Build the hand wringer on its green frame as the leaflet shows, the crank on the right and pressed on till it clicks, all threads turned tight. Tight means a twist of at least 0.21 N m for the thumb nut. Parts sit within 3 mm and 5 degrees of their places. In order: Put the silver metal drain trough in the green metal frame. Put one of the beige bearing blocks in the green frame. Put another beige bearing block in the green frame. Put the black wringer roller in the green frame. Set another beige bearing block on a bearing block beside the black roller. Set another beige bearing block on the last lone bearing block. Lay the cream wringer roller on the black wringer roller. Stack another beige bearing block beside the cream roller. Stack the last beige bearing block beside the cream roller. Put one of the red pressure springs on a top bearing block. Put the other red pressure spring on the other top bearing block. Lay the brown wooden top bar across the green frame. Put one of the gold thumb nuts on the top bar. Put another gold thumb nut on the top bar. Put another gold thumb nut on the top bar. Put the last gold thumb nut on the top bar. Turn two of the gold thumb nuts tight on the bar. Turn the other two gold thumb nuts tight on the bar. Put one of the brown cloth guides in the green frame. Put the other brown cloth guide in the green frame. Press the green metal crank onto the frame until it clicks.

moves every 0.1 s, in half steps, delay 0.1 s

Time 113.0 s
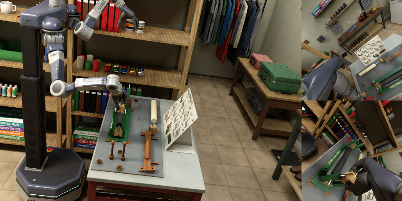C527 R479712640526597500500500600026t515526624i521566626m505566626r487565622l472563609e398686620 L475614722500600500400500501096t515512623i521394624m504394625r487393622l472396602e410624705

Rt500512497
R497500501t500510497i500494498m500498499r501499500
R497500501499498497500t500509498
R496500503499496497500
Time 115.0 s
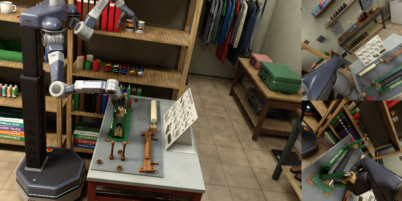C527 R479721640532595502494500600026t515525624i521566626m505566626r487566622l472562609e395689623 L475614722500600500400500501096t515512623i521394624m504394625r487393622l472396602e410624705

R493528501502500470500
R490528502501500462500t500508498i500494498
R490530502501500458500t500506499i500495499
R492532503502500456500i500496499m500499499
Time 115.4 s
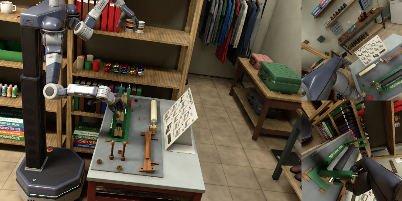C527 R478728640560580503494500600027t515525624i521566626m505566626r487565622l472562609e383697632 L475614722500600500400500501096t515512623i521394624m504394625r487393622l472396602e410624705

R493532501502500456500
R493532501503500459500
R495532502502500465500t500507498i500495498m500498499r500499500
R495532502500500473500t500508498
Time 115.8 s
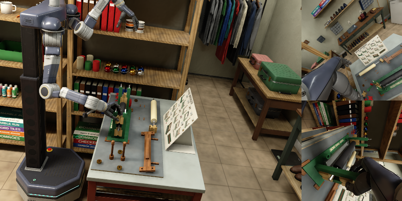C527 R478734640579562504495500600027t515525624i521566626m505567626r487565622l472562609e375703646 L475614722500600500400500501096t515512623i521394624m504394625r487393622l472396602e410624705

R496534503500498482500t500509498i499494498m500497499
R497540501t501513497i499492498m500496499r500499500
R497538501499500497500t502518495i499489497m500494498r500498499
R499528502t502519495
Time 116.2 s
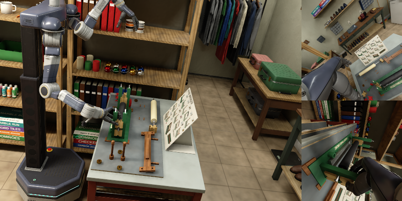C527 R478742640584555505494500600026t515526624i521566625m504566626r487563621l472562609e374704649 L475614722500600500400500501096t515512623i521394624m504394625r487393622l472396602e410624705

R498514504t501509498i500494499m500497499r500499500
Rt500499500i501500500m500501500r500501501
Rt500498500i500502500m500502500r500503501l500502500
R498502504t500497500i500503500m500503500r500505500l500503500
